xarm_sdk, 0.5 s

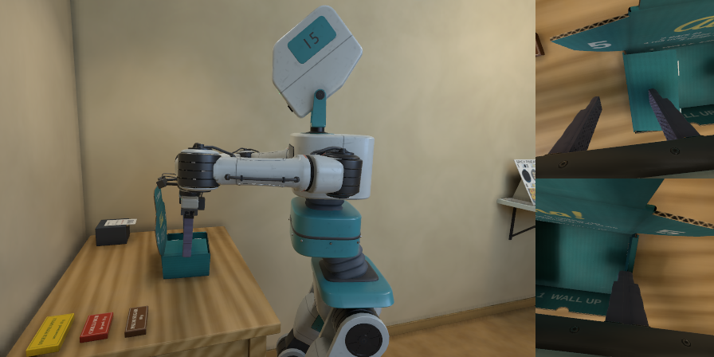R 511 -180 87, 1 -1 -100, 24 -97 1, 0. L 456 26 102, 6 2 -100, 24 -97 -1, 76. Base. Camera 211 947 468, 0 -99 -16, -100 -1 2
right.set_servo_cartesian([510.9, -179.6, 86.9, 179.5, -0.6, 13.6])
right.set_gripper_position(0)
left.set_servo_cartesian([455.7, 25.7, 102.2, -179.6, -3.8, 14.0])
left.set_gripper_position(504)
base.move(0.0, 0.0, 0.0)

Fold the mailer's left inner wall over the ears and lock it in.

right.set_servo_cartesian([510.2, -180.3, 78.9, 179.8, -0.2, 13.6])
left.set_servo_cartesian([458.8, 14.7, 34.8, -180.0, -3.9, 13.9])
left.set_gripper_position(507)
base.move(0.0, 0.1, 0.0)
